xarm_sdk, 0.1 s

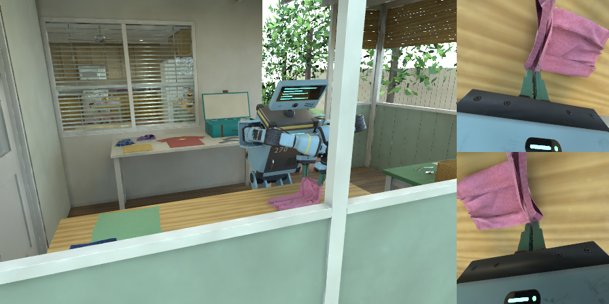R 485 -8 925, -13 -13 -98, -7 99 -13, 4. L 346 -17 928, 15 -11 -98, 7 -99 13, 4. Base. Camera 1801 -1008 1547, -91 32 -26, 33 94 -2
right.set_servo_cartesian([484.6, -7.6, 924.9, -172.7, -8.0, -177.3])
right.set_gripper_position(29)
left.set_servo_cartesian([346.0, -16.5, 927.9, 172.7, -8.0, 5.0])
left.set_gripper_position(33)
base.move(0.0, 0.0, 0.0)

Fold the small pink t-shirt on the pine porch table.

right.set_servo_cartesian([485.8, -29.3, 935.0, -174.2, -8.2, -176.5])
right.set_gripper_position(0)
left.set_servo_cartesian([347.7, -39.1, 939.9, 174.3, -7.8, 4.8])
left.set_gripper_position(0)
